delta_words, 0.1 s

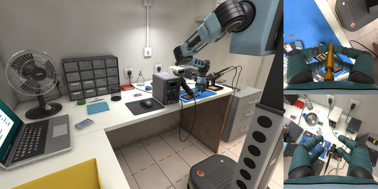R 574 46 1218, -51 77 39, 62 0 79, 35, tips 19 -26 131, 19 26 131, -19 26 131, -19 -26 131. L 439 429 1037, 0 100 0, -14 0 -99, 5, tips 19 10 108, 19 -11 108, -19 -7 108, -19 7 108. Base. Camera 1214, -1 39 92, 100 2 0

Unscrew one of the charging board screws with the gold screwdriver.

R right 0 tipaway 0 close 1t500500500m500500500r500499500 L down 5 near 1 tipaway 0 close 5t500498499i500503499m500501499r500498499 B500500500
